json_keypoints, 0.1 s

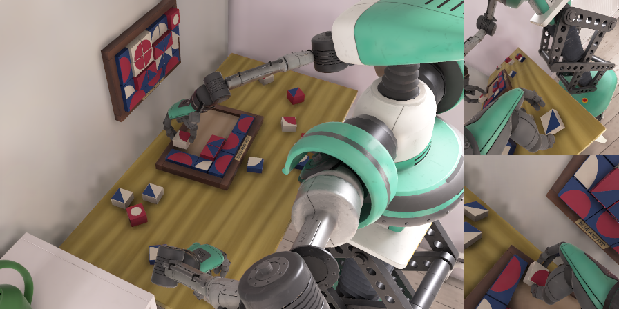R 567 58 65, 0 0 -100, 96 28 0, 39, tips 15 19 124, 24 72 126, 7 72 126, -10 42 56, -22 41 51. L 212 363 52, 1 0 -100, -4 100 0, 57, tips 15 -11 124, 24 -83 126, 7 -82 125, -10 -40 66, -21 -40 59. Base. Camera -163 788 1045, 42 -56 -72, -79 -61 1
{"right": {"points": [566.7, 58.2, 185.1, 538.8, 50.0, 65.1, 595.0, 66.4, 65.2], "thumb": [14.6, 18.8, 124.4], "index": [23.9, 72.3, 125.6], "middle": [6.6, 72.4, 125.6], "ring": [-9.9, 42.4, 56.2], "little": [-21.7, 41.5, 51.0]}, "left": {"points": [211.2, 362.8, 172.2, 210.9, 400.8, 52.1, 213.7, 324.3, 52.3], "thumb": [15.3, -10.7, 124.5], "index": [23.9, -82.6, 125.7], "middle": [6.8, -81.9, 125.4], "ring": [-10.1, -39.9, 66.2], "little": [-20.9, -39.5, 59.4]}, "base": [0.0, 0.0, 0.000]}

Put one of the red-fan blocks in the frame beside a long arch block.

{"right": {"points": [566.9, 58.4, 182.8, 546.1, 52.2, 62.8, 588.0, 64.4, 62.8], "thumb": [16.0, 31.2, 122.6], "index": [23.1, 65.4, 124.4], "middle": [6.0, 65.6, 124.0], "ring": [-10.2, 41.8, 56.5], "little": [-21.3, 41.5, 50.9]}, "left": {"points": [211.5, 363.1, 171.9, 211.0, 401.3, 51.8, 213.9, 324.6, 52.0], "thumb": [15.3, -10.8, 124.5], "index": [23.9, -82.8, 125.7], "middle": [6.7, -82.0, 125.3], "little": [-21.4, -39.5, 58.7]}}
